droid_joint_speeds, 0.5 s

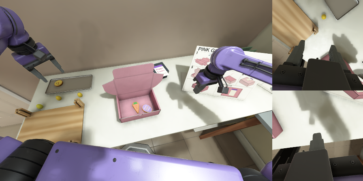R joints 130 62 54 115 -43 -99 56, 454 -272 172, 0 0 -100, 35 -94 0, 0. L joints 155 88 51 114 -15 -149 145, 383 419 282, 0 -1 -100, 83 -56 1, 65. Torso joints 714. Base. Head 7 56. Camera 120 9 617, 55 7 -83, 12 -99 0

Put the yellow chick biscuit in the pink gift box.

[0.00, 0.00, 0.00, 0.00, 0.00, 0.00, 0.00, 1.00, -0.26, -0.06, -0.16, -0.56, -0.75, 0.69, -1.11, 0.28, 0.000, 0.000, 0.000, 0.000, 0.00, 0.00]
